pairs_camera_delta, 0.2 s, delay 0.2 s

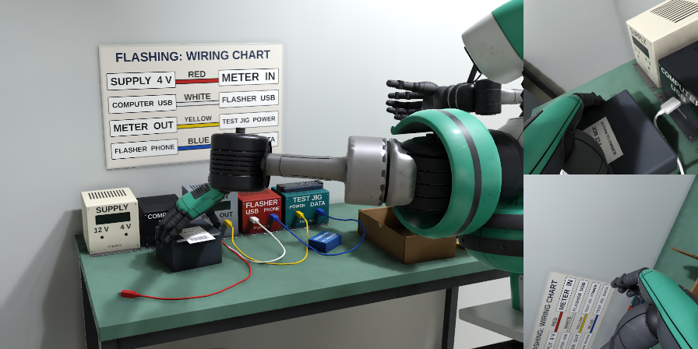R 294 -187 1347, -95 -17 25, 22 16 96, 96, tips 15 -12 123, 21 106 124, 4 106 125, -13 107 122, -28 104 102. L -162 136 1353, -10 89 45, 92 -10 39, 96, tips 19 15 120, 20 -118 117, 4 -115 122, -13 -115 117, -28 -114 96. Base. Camera 527, 0 -97 -25

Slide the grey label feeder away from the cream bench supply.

R: position x=+1 y=+0 z=+1 rotation rx=+0.0 ry=+0.0 rz=+0.1 | L: position x=+16 y=+0 z=-6 rotation rx=+0.2 ry=+0.6 rz=+0.2 thumb thumb_x=-2 thumb_y=-15 thumb_z=+3 index index_x=+0 index_y=+18 index_z=+7 middle middle_x=+1 middle_y=+11 middle_z=+2 ring ring_x=+1 ring_y=+3 ring_z=+1 little little_x=+0 little_y=+1 little_z=+1 | base forward=+0 left=+0 turn_left=+0.0
